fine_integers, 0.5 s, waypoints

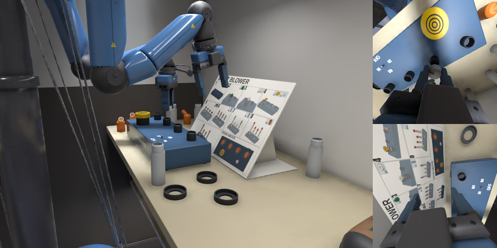R 389 -279 238, 25 -5 -97, -94 22 -26, 78. L 384 -44 146, 0 0 -100, 87 49 0, 31. Base. Camera -257 -866 330, 65 72 -24, 74 -67 1
38925,-27911,23756,-18360,23186,-2985,7845,38398,-4435,14644,-15810,-27112,-35,3065,0,0,0

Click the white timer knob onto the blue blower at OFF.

39111,-27885,23811,-18372,23200,-2963,7845,38567,-4420,14674,-15801,-27088,-16,1895,-4227,1582,-2752
